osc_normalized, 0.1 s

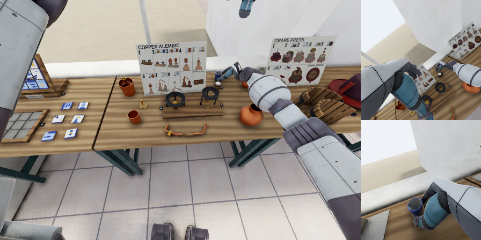R 1034 -214 30, 25 67 -70, 94 -35 0, 23, tips 22 27 154, 22 88 155, 9 54 92. L 594 -90 548, 0 0 -100, -100 0 0, 112, tips 22 8 153, 33 -124 155, 9 -124 154. Base. Head 5 55. Camera 200 6 624, 58 5 -82, 9 -100 0

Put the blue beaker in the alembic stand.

[0.000, 0.000, 0.000, 0.000, 0.000, 0.000, 0.87, 0.000, 0.025, 0.001, 0.001, -0.019, 0.000, 0.000, -0.005, -0.021, 0.000, 0.000, 0.000, 0.000, 0.000, 0.000, -0.88, 0.000, 0.000, 0.000, 0.000, 0.000, 0.000, 0.000, 0.000, 0.000, 0.000, 0.000, 0.000, 0.000, 0.000]
